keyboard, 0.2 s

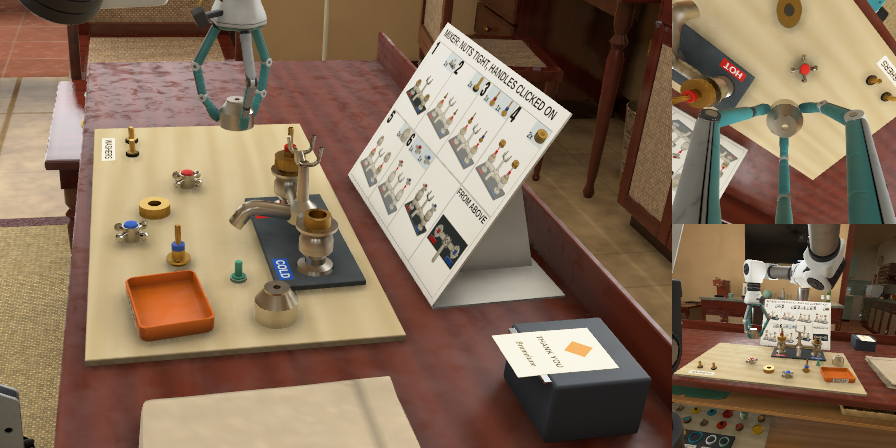R -127 503 1342, 0 100 -1, -38 1 92, 48, tips 0 -30 199, 28 16 199, -26 15 199. Base. Camera 626, 3 45 89, 100 -6 0

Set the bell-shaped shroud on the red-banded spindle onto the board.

> a20 f32 w25 e7 x15
